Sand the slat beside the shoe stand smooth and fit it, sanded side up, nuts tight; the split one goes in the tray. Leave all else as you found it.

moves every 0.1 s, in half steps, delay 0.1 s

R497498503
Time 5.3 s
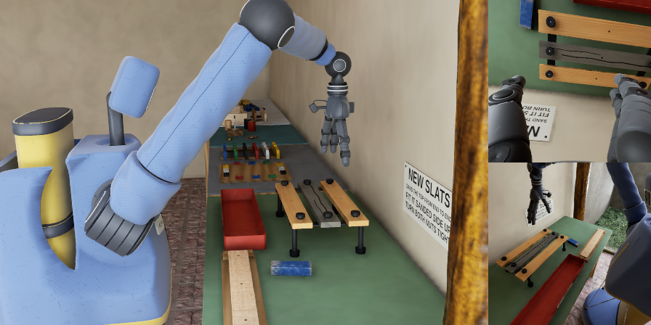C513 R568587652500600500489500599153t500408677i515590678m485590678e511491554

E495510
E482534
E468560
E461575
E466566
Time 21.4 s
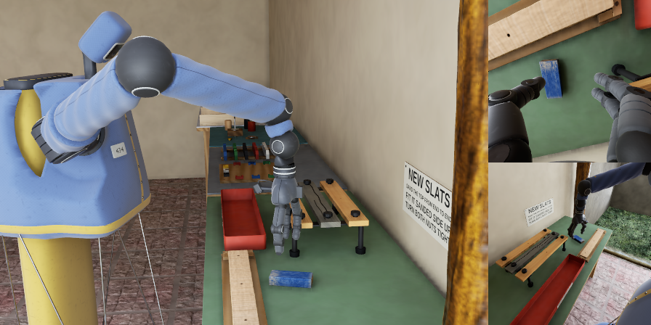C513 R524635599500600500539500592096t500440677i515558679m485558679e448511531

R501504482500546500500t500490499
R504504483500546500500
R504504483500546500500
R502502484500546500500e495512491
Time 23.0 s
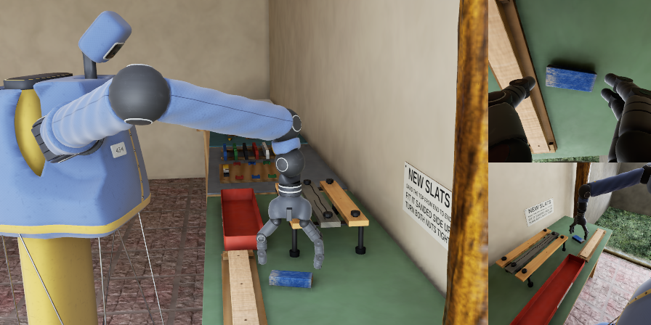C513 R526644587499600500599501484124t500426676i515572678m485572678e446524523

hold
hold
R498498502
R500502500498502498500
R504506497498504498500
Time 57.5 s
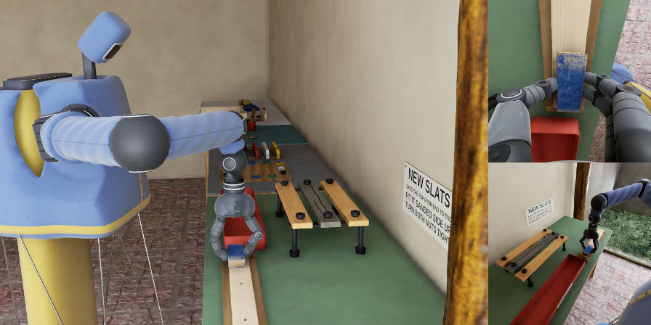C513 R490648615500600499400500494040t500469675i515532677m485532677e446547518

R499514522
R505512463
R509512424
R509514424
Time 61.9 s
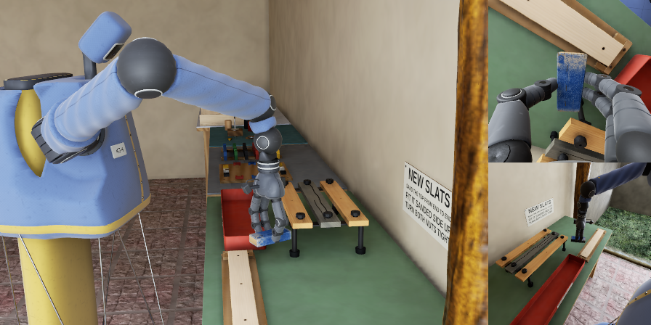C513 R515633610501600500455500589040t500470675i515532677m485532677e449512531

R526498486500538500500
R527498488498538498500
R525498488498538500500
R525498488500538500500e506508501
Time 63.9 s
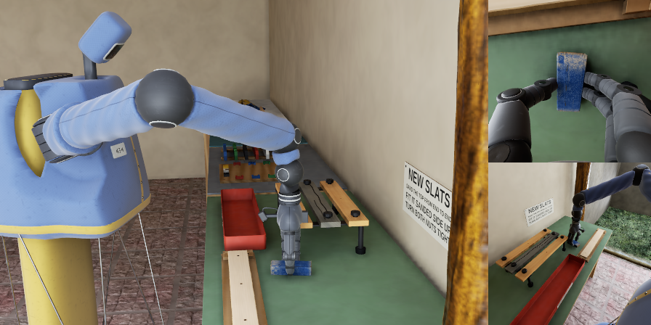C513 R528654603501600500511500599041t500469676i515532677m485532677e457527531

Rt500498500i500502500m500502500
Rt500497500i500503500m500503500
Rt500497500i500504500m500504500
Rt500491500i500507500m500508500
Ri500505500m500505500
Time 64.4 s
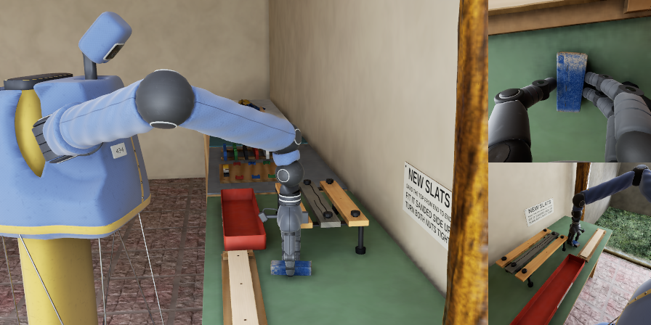C513 R528655603500600500511500599048t500466676i515536678m485536677e457528531

Rt500494501
R498496500m500501501
hold
hold
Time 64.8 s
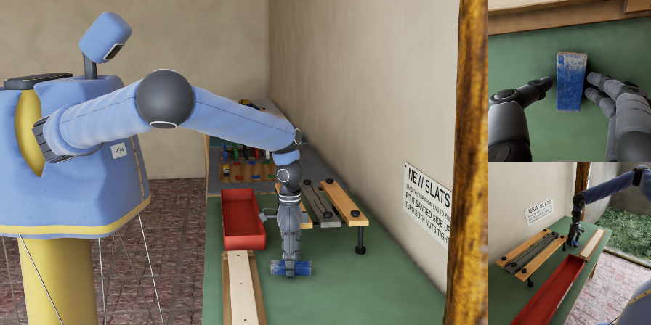C513 R528654603501600500511500599060t500458676i515540678m485541678e457528531

hold
R498470502e496484503
R498444502t500504500i500496501m500496500e488468502
R498422500498506500500t500512500i500489501m500488500
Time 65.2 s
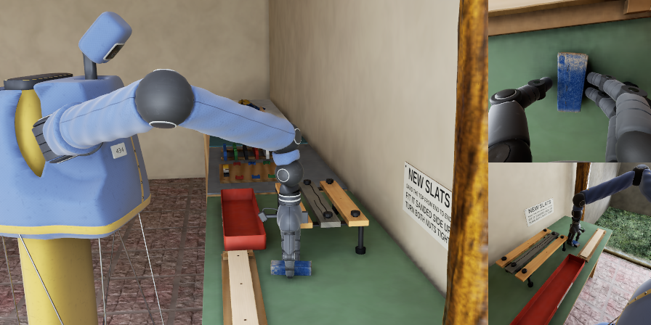C513 R528653603500600500511500599061t500458677i515540678m485541678e457526531

R498416498498512502500t500512500i500488500m500488500
R499406496500514502500t500504500i500498500m500497500
R501398496500516502500t500511497i500491498m500491498e476450503
R504402501500520502500t500504500i500496500m500496500e481426521
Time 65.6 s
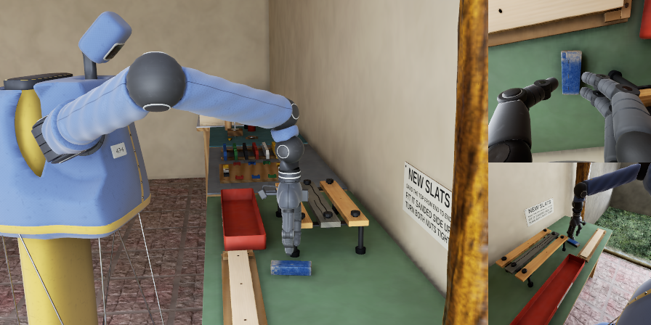C513 R528636602500600500518500598040t500468677i515530678m485531678e452518531

R512412514498528500500t500511497i500491498m500491498e492428531
R529444536498548500500t500522492i500482494m500482494e519450546
R546474556500570502500t500498501i500501500m500500501e543464563
R558494570500580502500i500505502m500505502e562488568
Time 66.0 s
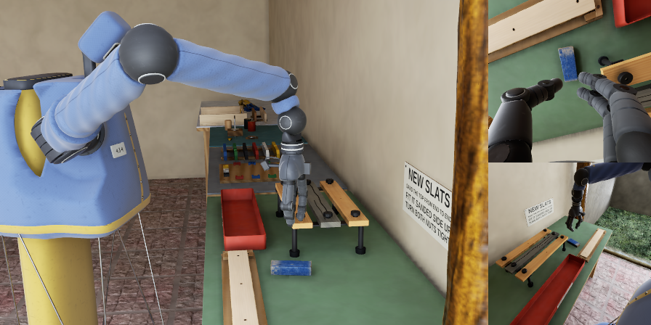C513 R531619605500600500539500592020t500480674i515522676m485522676e451504537

R563496576500584500500e568510563
R562500578500584500500e569522561
R561498576500584500500e561500572
R559500574500580498500e557500573
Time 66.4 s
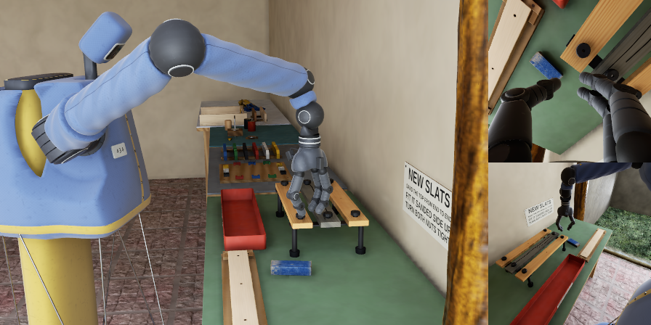C513 R544618619499600500584501554031t500473676i515526678m485526678e464503551

R554498569500574498500e551512561
R540500553500558498500e540522543
R527498535500538498500
R513498518500520498500
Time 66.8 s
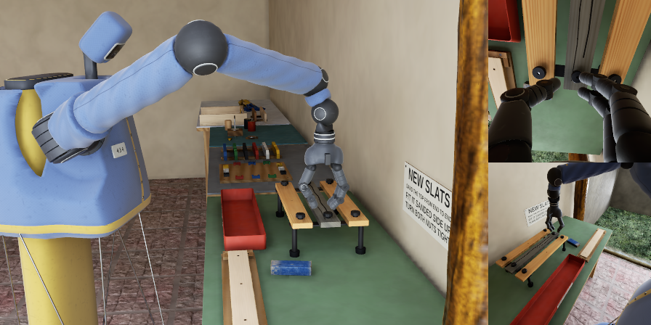C513 R555619632499600500600501505032t500472677i515526678m485526678e475503565

hold
hold
hold
hold
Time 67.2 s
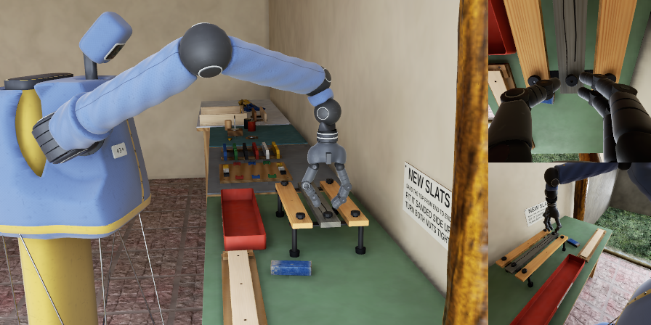C513 R557619634500600500600500497032t500472677i515526678m485526678e476505566

R500502500
R500506498
R501508496
R501508496
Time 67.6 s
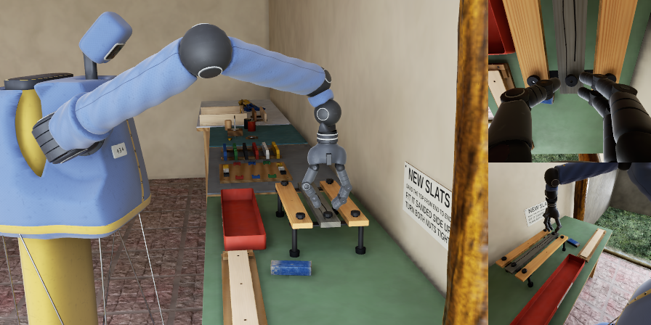C513 R558620634500600500600500497032t500472677i515526678m485526678e476505566

R500508498
R498508500
R498508502
R498510502
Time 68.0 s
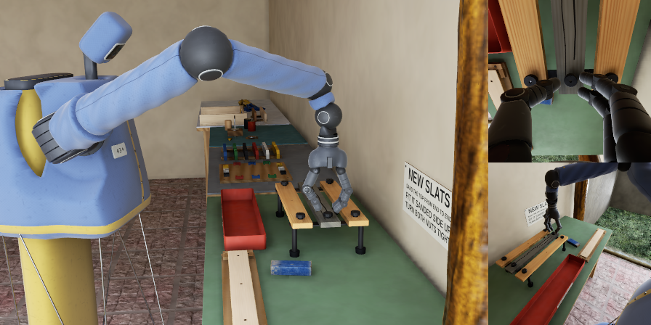C513 R558622633500600500600500497032t500472677i515526678m485526678e477506566

R498510502
R498510502
R498508502
R498508502
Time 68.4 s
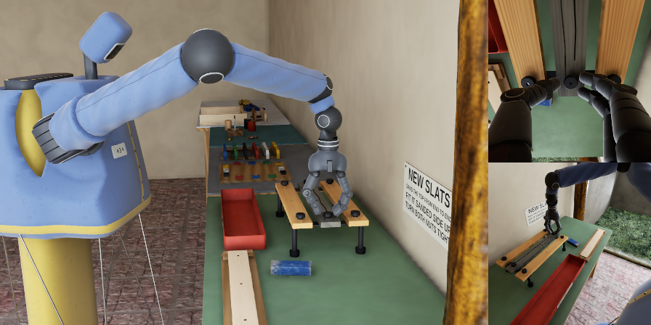C513 R558624633500600500600500497032t500472677i515526678m485526678e477508565

R498508502
R498510502
R498510502
R498496500
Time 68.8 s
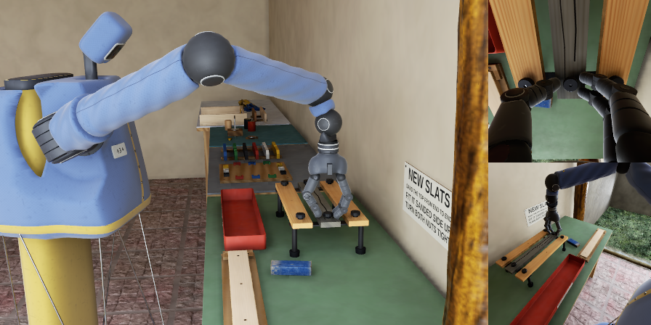C513 R558626633500600500600500497032t500472677i515526678m485526678e478509565

hold
hold
hold
hold
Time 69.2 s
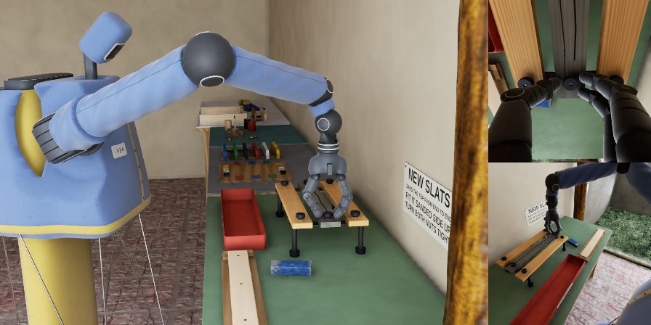C513 R558626633500600500600500497032t500472677i515526678m485527678e478510565

hold
R498496502502502500500t500505500i500495500m500495500
R498496500502506500500
R496496501t500505500i500495500m500495500
Rt500505500i500495500m500495500
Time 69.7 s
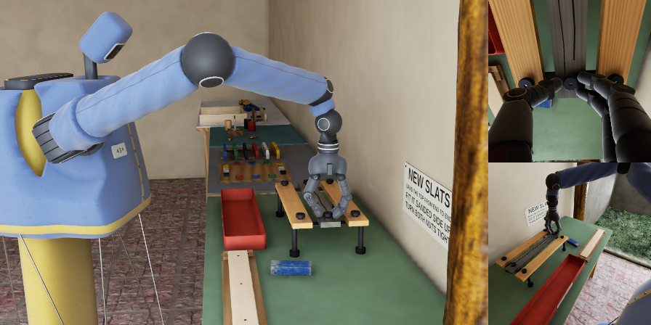C513 R558626633500600501600500494024t500476677i515523678m485523678e477510564

Rt500505500i500495500m500495500
Rt500501500i500500499m500495500
Rt500499500i500501500m500495500
Rt500506498i500495499m500497499
Rt500512495i500490497m500494497
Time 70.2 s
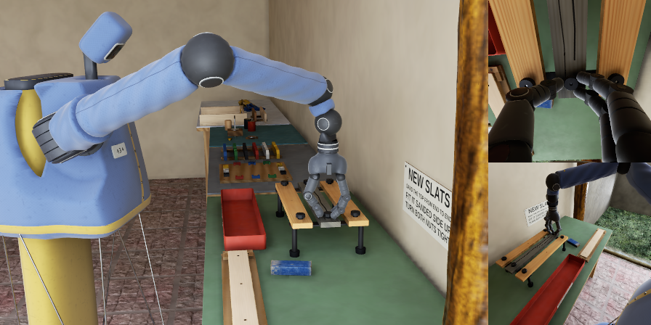C513 R558626633500600501600500494021t500478677i515522678m485518679e477510564

Rt500510497i500492498m500495498
Rt500511496i500492497m500494497
Rm500493497
R501498504
hold
Rm500494498
Rt500512495i500491497m500493497
Rt500514495i500490497m500492497
Rt500515494i500489496m500490496
R501498504500480500500m500491497
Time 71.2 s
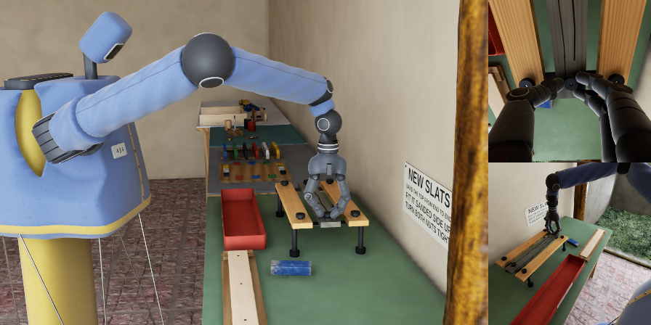C513 R558626633500600501600500494017t500480676i515520678m485518677e478510564

R500498502500444500500e500486512
R500496502500416498500
R502496502500406498500
R502496502500406498500e499474520
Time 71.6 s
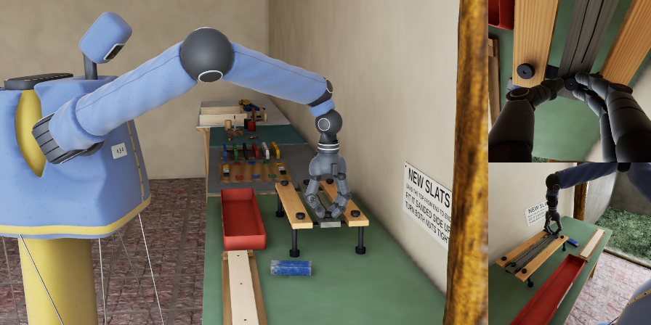C513 R558626633500600501594500535016t500480676i515519677m485518677e477507566

R503496504500406498500
R503496504500406498500
R503498504500404500500e499474524
R503498504500404500500
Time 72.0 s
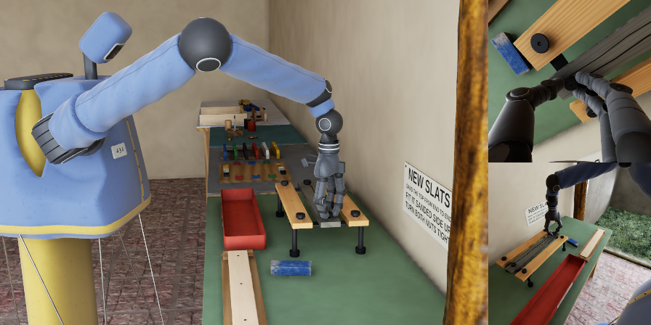C513 R558626632500600500551500586016t500480676i515519677m485517677e476502569

R503498506500406498500e498472527
R501496506500406498500
R501496506500406500500e498472529
R501498506500406500500
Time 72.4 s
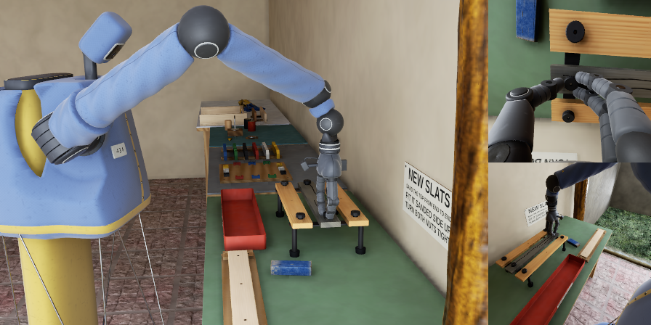C513 R559626632500600500486500599016t500480676i515519677m485517677e475495575

R501498506502404498500e496472531
R499498506502406498500
R499498506500406500500
R499498506500406500500e499474536
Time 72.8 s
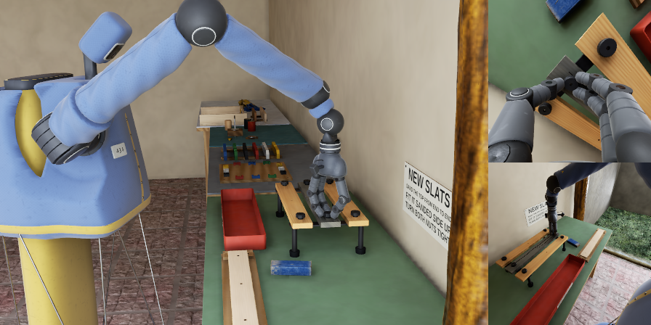C513 R559626633500600500427500569016t500480676i515519677m485517677e474488581

R499498508500404500500
R497498507500406498500
R497498507502406498500e495476537
R497498507502406500500
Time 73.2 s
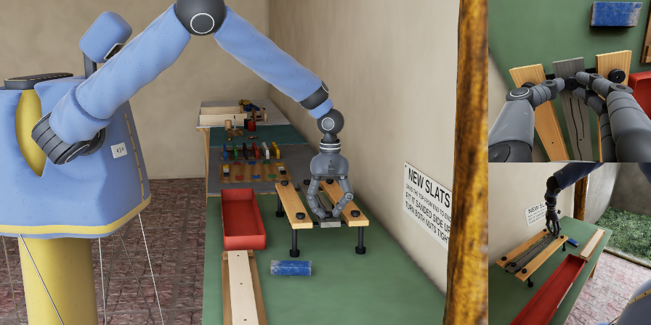C513 R559626633500600499400500508016t500480676i515520678m485517677e473482589

R497498507500406500500
R497498505500406498500e501492522
R495498505500404498500e503500504
R494498503502406500500e503506495
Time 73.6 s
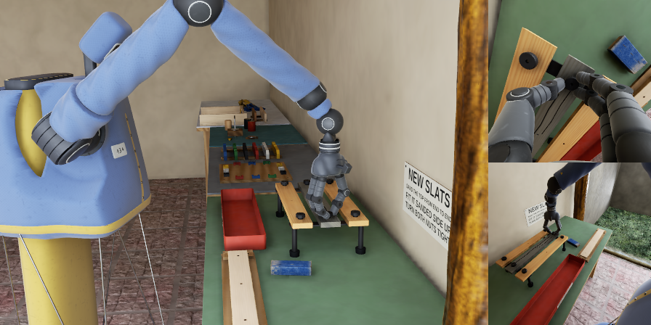C513 R559626634500600499417500444016t500481676i515520678m485518677e471476596

R494498503500406500500e506506497
R494498503500406500500e504506497
R496498503500406500500e505508495
R496498503500408500500e503508495
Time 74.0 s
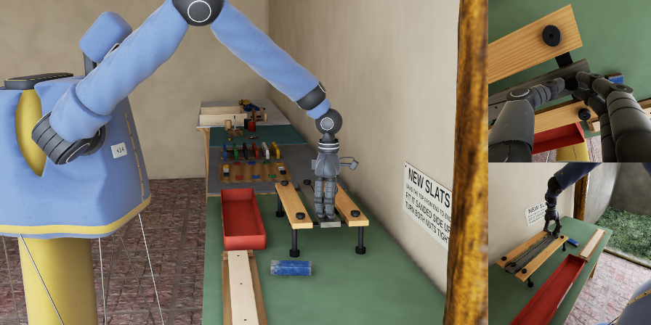C513 R558626634500600500471500404016t500481676i515520678m485518677e471476596

R496498503502406500500e503506495
R496498501502406500500t500507498i500494499m500495499e503506495
R498498500500406500500t500499500i500499500m500499500e505506495
R498500500500426498500t500498500i500501500m500501500e507512491
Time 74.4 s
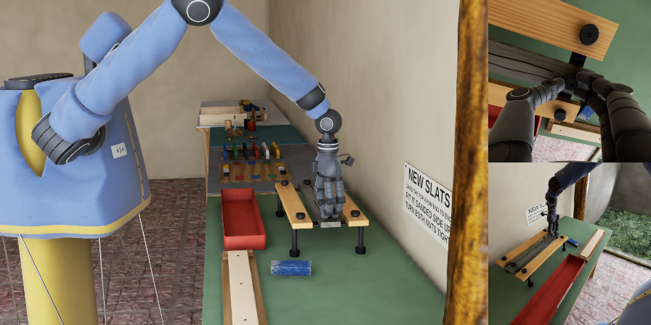C513 R558626634500600500537500407017t500480676i515521678m485518678e470476595

R498500502500462500500t500497500i500503500m500503500e506516485
Rt500497500i500504500m500504500
hold
Ri500503500m500503500
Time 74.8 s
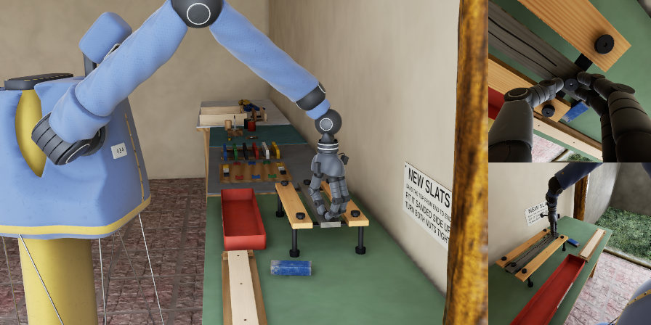C513 R558626633500600500559500419023t500477676i515523678m485521678e470477593

Ri500503500
Rm500501500
R500496500500520500500i500501500e511528466
R502492498500556500500e519566419
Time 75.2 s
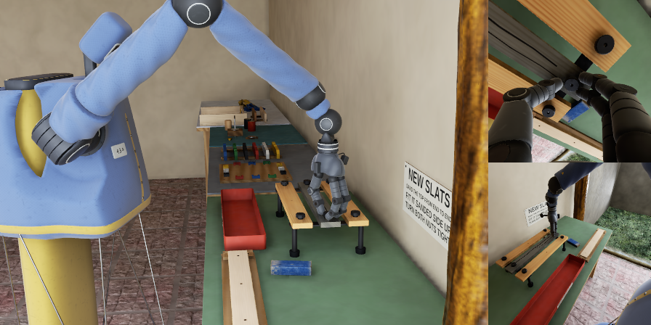C513 R558626634500600500558500419027t500476676i515526678m485523678e470477593

R501494496500584500500t500499500i500498500m500501500e525600391
R499496496500592500500t500498500i500499500e527604405
R498496500498594500500m500502500
R499494504498594500500m500501500
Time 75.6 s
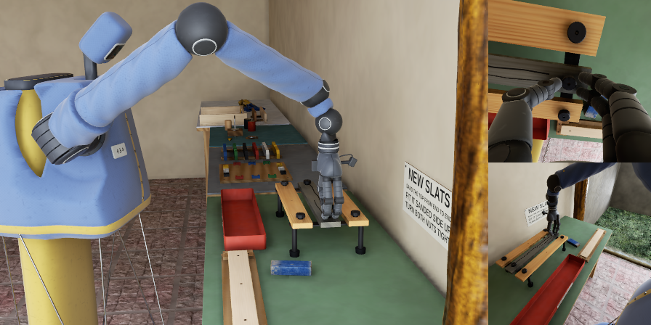C513 R558625633500600501505501400029t500474677i515525678m485524678e474493575

R499496506498594500500
R499498504500594502500
R500498502500592502500
R500498500500590500500
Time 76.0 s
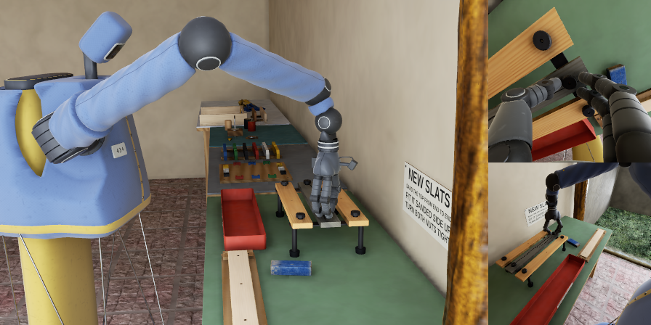C513 R558625633500600500441500419029t500473677i515525678m485524678e476501569

R500498502498590500500e508518497
R498498502498592500500
R499496504500592500500e507520495
R498498502500592500500
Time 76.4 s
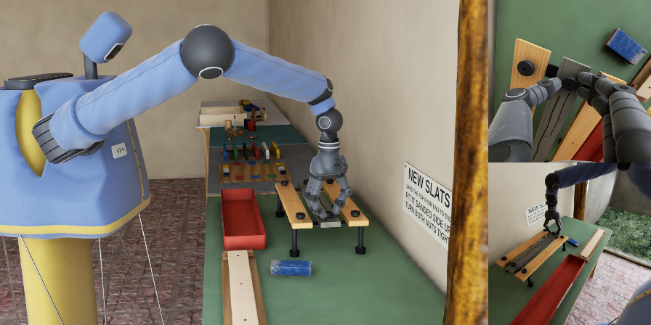C513 R559625633500600500404500472029t500473677i515525678m485524678e477505567

R498498500500594502500
R498498502500594502500
R498498502500592500500e509530491
R498498502498590500500e502504502
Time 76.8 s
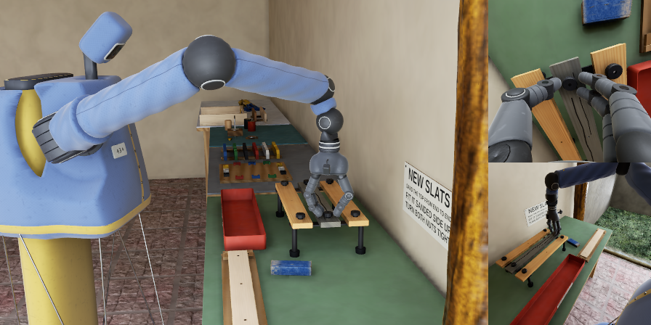C513 R558625633499600500407499538029t500473677i515525678m485524678e478511564

R498496502498590500500e501494506
R499496504500592500500
R498498502500592500500e504510497
R498498500500590502500e501496504
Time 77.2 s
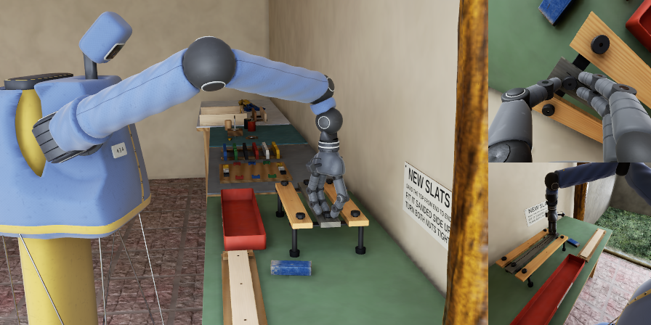C513 R558625633500600500450500586029t500473677i515525678m485524678e478512564

R498496502500588502500
R498496502500590500500e505518495
R498498502500590500500e502504500
R498498502500590500500e501496504
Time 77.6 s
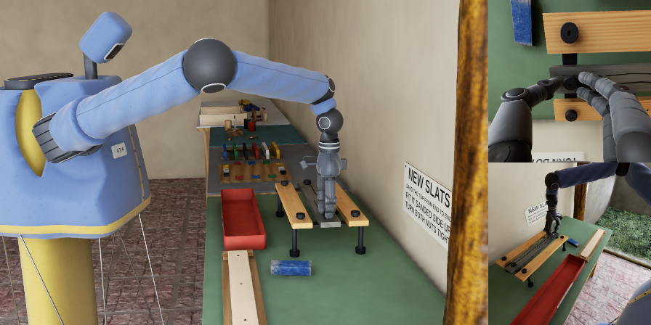C513 R558625633500600500512500599029t500473677i515525678m485524678e478513563

R496496503500588500500
R496496503500588500500e503514495
R498498502500588500500e504510499
R498500502500588502500e504508501
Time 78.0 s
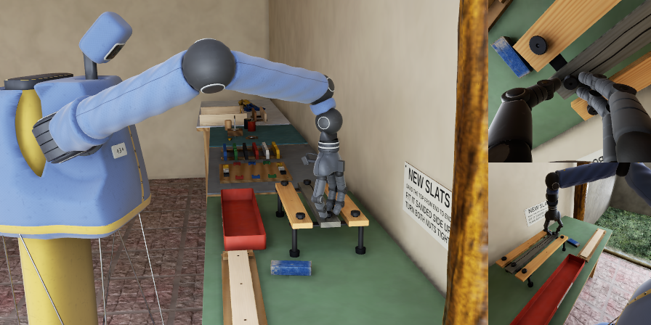C513 R558625633500600500569500573029t500473677i515525678m485524678e478513562

R496500503500588502500t500502500i500498500m500498500e500498502
R496500503500590500500t500505500i500496500m500496500e502502502
R496500503498590500500m500496500
R496500503500564500500t500505500i500496500m500496500
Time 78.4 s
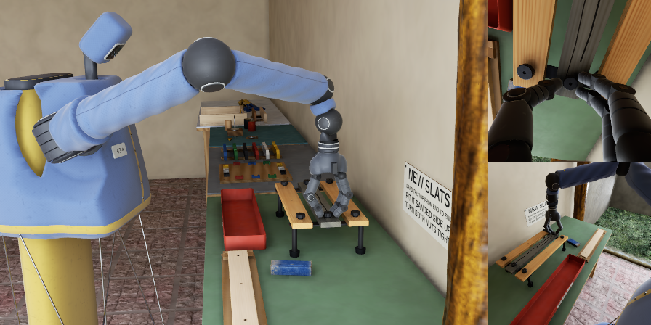C513 R558626633500600500599500517024t500476677i515523678m485522678e478513563

R498498502500528500500t500501500i500496500m500496500
R498498502t500499500i500501500m500496500
Rm500496500
Rm500499500
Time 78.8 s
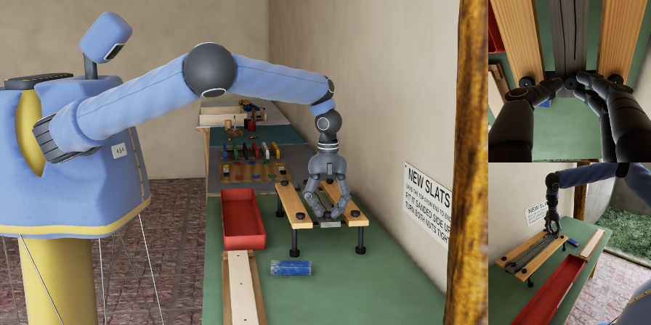C513 R558626633500600500600500497021t500477677i515521678m485518678e478515562

Rt500506498i500496499m500497499
R498498502500486500500t500508497i500493498m500496498e497480510
R498498502500452500500e493454523
R498496502500422500500t500508497m500495498
R500496502500408498500t500509497i500493498m500494498e495466519
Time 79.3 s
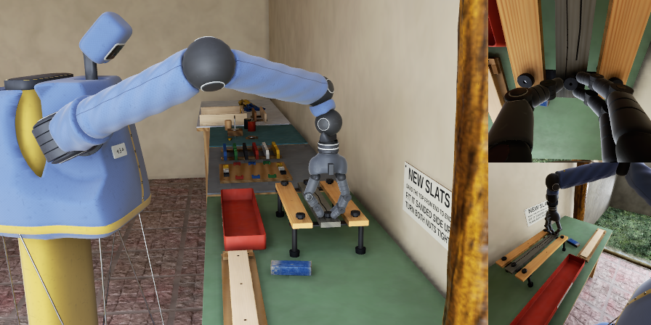C513 R558626633500600500599500511018t500479676i515521678m485517677e478510564

R500496500500406498500t500510497i500492498m500493498e497482510
R500496502500408500500t500512496i500491497m500492497
R500496502500410500500t500513495i500489496m500490496
R501496504500408500500
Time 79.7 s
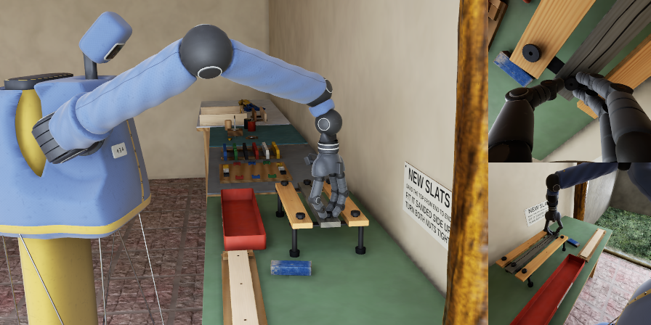C513 R558626632500600500572500570017t500480676i515520678m485517677e477505567

R499496504500408500500e499476520
R499496504500408500500
R499496504500406498500e497474523
R499496504500406498500
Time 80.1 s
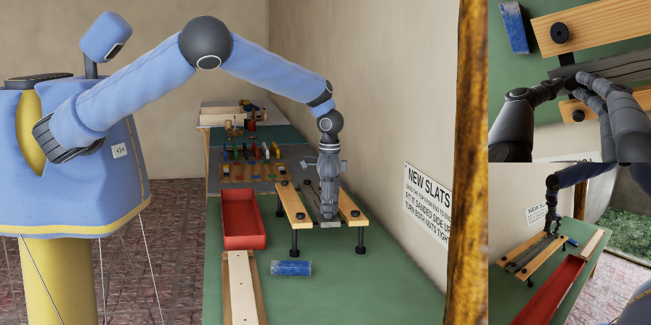C513 R559626632499600500514500599016t500479676i515520677m485516677e476500571

R497496505500406500500e498474527
R497496505500408500500
R497496505500408500500e496472531
R497496505500406500500
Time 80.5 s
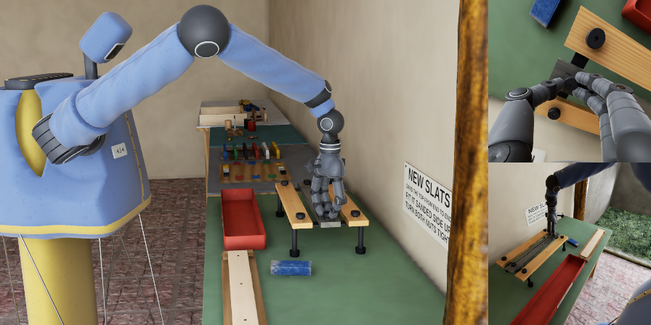C513 R559626633499600500449500586016t500479676i515519677m485516677e475493576

R497496505500406500500e497472533
R497496505500406498500
R494496503500406498500e497472533
R494498503500406500500
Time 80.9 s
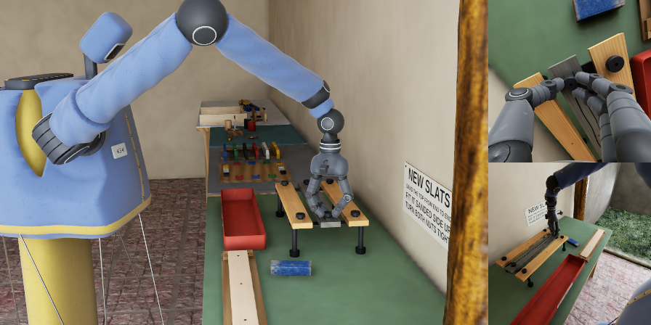C513 R559626633500600500407500536016t500479676i515519677m485516677e473487582

R494498503500408500500
R496498503500406500500t500514495i500491497m500492498e495476537
R494498503500406500500
R494498503500406500500
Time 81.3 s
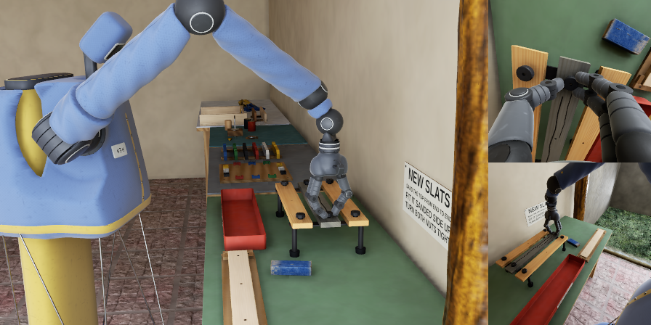C513 R559626633500600500405500470016t500479676i515519677m485516677e472480590

R496498501500408500500
R496498501500408500500e502496512
R496498501500408500500e503504495
R496498501502406500500e503506492
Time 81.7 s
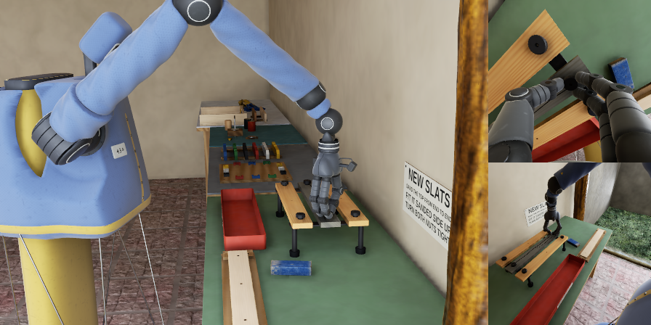C513 R558626634500600499444499417016t500479676i515519677m485516677e470476596

R496498501500406500500e503504495
R496498501500406500500e504506497
R496498501500406500500t500509497i500493498m500495498e504506497
R496498501500406500500t500502500i500498500m500499500e503506495
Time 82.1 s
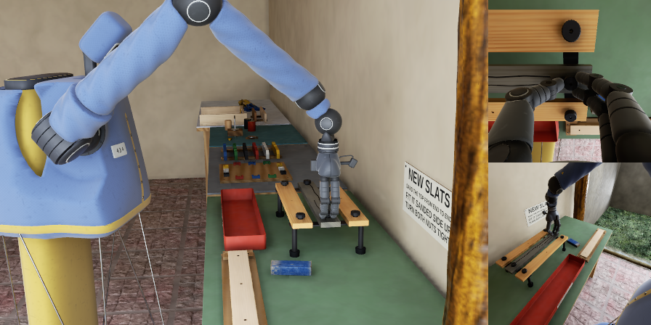C513 R558626633500600500508500400016t500479676i515519677m485516677e470476595

R498498500500418500500t500499500i500501500m500501500e505508493
R498498500500452500500t500498500i500502500m500502500e506512487
R498498502500482500500t500496500i500503500m500504500
Ri500503500m500504500
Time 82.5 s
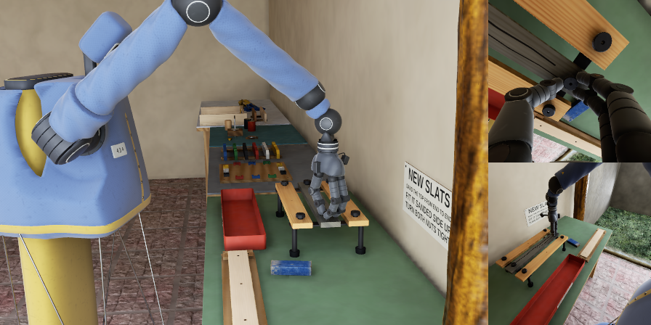C513 R558626633500600500558500419019t500477677i515521678m485517678e470476594

R499498504
Ri500501500m500505500
Ri500501500
R498496502500512500500m500504500e507522477
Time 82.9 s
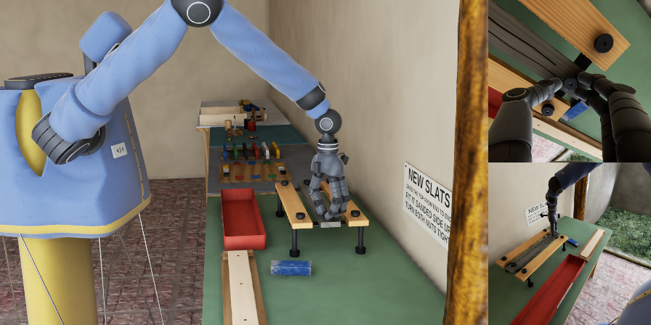C513 R558626633500600500559500419026t500474677i515524678m485521678e470477593

R500494502500544500500t500499500e516558431
R502494502500576500500e526594397
R502496500500592500500e530610397
R500498500500594500500
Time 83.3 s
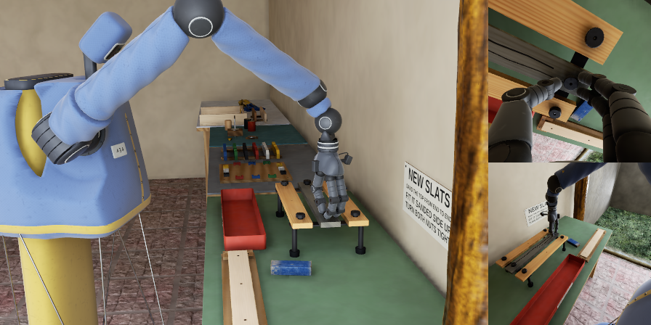C513 R558625633500600500534500406029t500474677i515524678m485525678e472486581

R498496502498594500500
R499494506498594500500
R499498506498592500500
R500498502500592500500
